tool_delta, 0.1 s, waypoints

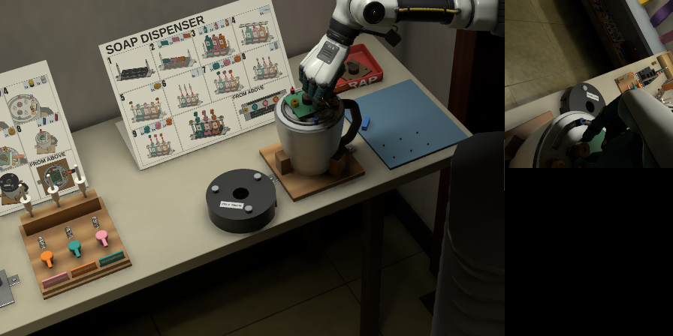R 61 1145 1362, -14 98 12, -60 1 -80, 10, tips 14 29 124, 16 64 125, 6 43 69, -10 40 62, -21 39 56. Base. Camera 2150, -5 70 71, 100 7 0

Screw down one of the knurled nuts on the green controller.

R500500500491500452497t502504500i500497500m500501505r500500504l500500503 B500500500
